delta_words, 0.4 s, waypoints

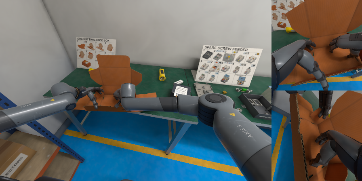R -100 535 470, 13 98 18, -71 -3 71, 70, tips 15 3 123, 27 89 124, 6 90 125, -16 90 121. L -234 484 441, 52 85 -1, 7 -6 -100, 96, tips 18 30 111, 30 -116 117, 6 -113 119, -20 -127 110. Base. Head 9 43. Camera 1355, 0 68 73, 100 0 0

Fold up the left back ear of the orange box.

R right 1 down 14 away 1 tipnear 1 close 1t501502500i500500500m500499500r500500500 L left 1 down 7 away 5 tipnear 2 tipright 1 close 1t499496502i500500500m500496498r501507503 E501500
